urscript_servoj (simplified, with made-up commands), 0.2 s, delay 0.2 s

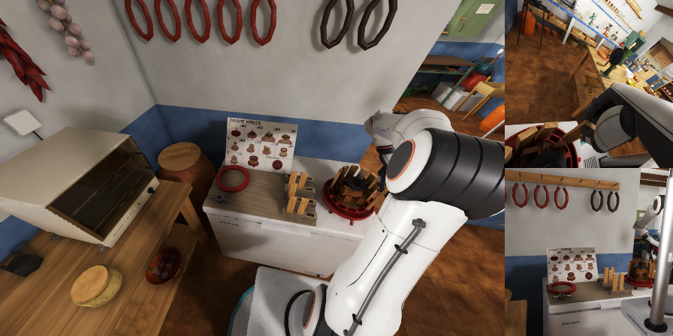R joints 16 21 94 -66 97 90, 533 -277 1076, -1 -1 -100, -57 -82 1, 8, tips 21 52 176, 33 82 178, 9 82 177, -14 61 80, -31 59 72. Torso joints 569. Base. Head 12 46. Camera 21 172 1637, 68 14 -72, 20 -98 0
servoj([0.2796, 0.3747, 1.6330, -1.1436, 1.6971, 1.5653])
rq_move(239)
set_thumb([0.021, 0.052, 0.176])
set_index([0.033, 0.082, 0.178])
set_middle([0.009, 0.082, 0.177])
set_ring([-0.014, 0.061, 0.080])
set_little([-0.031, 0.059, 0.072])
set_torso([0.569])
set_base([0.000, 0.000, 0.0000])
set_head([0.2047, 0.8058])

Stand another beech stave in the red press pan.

servoj([0.2865, 0.4240, 1.5966, -1.1462, 1.6107, 1.5599])
rq_move(255)
set_thumb([0.023, 0.072, 0.169])
set_index([0.031, 0.070, 0.173])
set_middle([0.008, 0.072, 0.173])
set_little([-0.030, 0.059, 0.073])
set_base([0.000, 0.000, -0.0001])
set_head([0.2036, 0.8056])
